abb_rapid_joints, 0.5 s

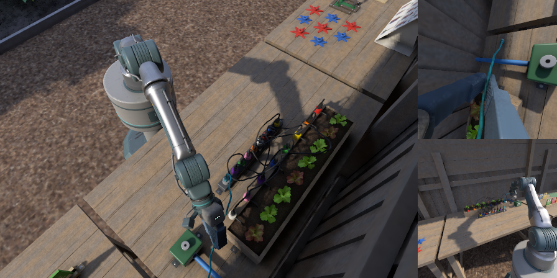R joints 18 50 57 0 31 -103, 865 -270 167, 64 -21 -74, -75 2 -66, 4. Torso joints 66. Base. Camera 944 -373 987, -38 34 -86, 68 73 -1
MoveAbsJ [18.0,49.8,56.9,0.1,30.6,-102.5], vmax, fine, tool0;
g_MoveTo 4.2;
Set_torso [65.7];
Set_base [0.0,0.0,0.0];

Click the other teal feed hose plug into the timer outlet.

MoveAbsJ [15.9,41.4,69.1,-36.8,34.5,-64.0], vmax, fine, tool0;
g_MoveTo 6.2;
